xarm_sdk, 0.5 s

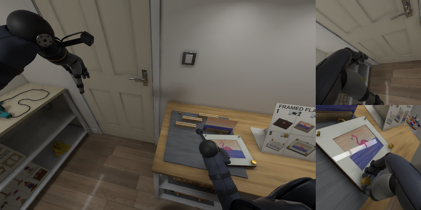R 311 -392 45, 1 0 -100, -5 -100 0, 13, tips 14 33 124, 24 60 125, 6 61 125, -10 43 56, -22 42 51. L 609 141 441, 0 0 -100, -100 0 0, 96, tips 15 12 123, 21 -106 124, 4 -106 125, -13 -107 122, -28 -104 102. Base. Camera 131 -25 687, 72 -21 -66, -28 -96 0
right.set_servo_cartesian([310.7, -391.5, 45.3, 180.0, -0.5, -3.0])
right.set_gripper_position(113)
right.move_thumb(14.2, 32.6, 124.4)
right.move_index(23.9, 60.1, 125.1)
right.move_middle(5.9, 60.6, 125.2)
right.move_ring(-10.1, 43.2, 55.9)
right.move_little(-21.8, 41.7, 51.3)
left.set_servo_cartesian([609.4, 141.4, 441.0, -180.0, 0.0, -89.7])
left.set_gripper_position(850)
left.move_thumb(15.1, 12.0, 123.1)
left.move_index(21.1, -105.7, 124.2)
left.move_middle(4.0, -106.2, 125.3)
left.move_ring(-12.5, -106.9, 121.5)
left.move_little(-28.1, -104.4, 102.2)
base.move(0.0, 0.0, 0.0)

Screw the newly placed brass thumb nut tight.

right.set_servo_cartesian([312.4, -389.1, 46.7, 180.1, 0.1, -7.8])
right.set_gripper_position(0)
right.move_thumb(16.3, 39.7, 122.4)
right.move_index(23.1, 56.3, 124.2)
right.move_middle(5.9, 56.7, 124.3)
right.move_ring(-10.2, 43.5, 55.6)
right.move_little(-21.4, 41.7, 51.3)
left.set_servo_cartesian([609.4, 142.2, 441.0, -180.0, 0.0, -89.7])
base.move(-0.1, 0.0, 0.0)
